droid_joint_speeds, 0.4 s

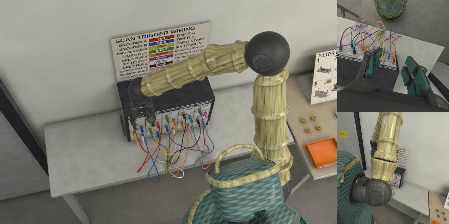R joints 158 9 25 121 -24 -45 66, 588 -76 399, -1 -1 -100, 47 88 -1, 60. Torso joints 787. Base. Camera 11 340 1729, 36 -34 -87, -65 -76 3

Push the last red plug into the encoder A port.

done
